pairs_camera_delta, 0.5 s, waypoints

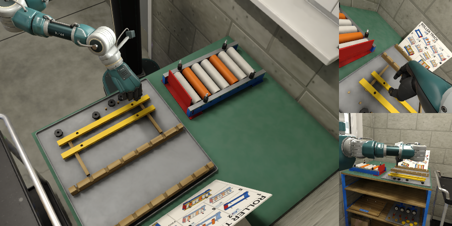R -131 -65 1054, -4 52 85, 72 61 -33, 15, tips 15 26 125, 15 68 126, 7 43 74, -10 40 66, -21 39 60. Base. Camera 1013, 5 -51 -86

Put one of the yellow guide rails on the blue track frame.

position x=-74 y=+79 z=-20 rotation rx=-0.2 ry=+5.5 rz=+10.0 grip=-1 thumb thumb_x=+0 thumb_y=+0 thumb_z=+0 index index_x=+0 index_y=-1 index_z=+0 middle middle_x=-1 middle_y=+0 middle_z=+0 ring ring_x=+0 ring_y=+0 ring_z=+0 little little_x=+0 little_y=+0 little_z=+0 | base forward=+0 left=+0 turn_left=+0.0
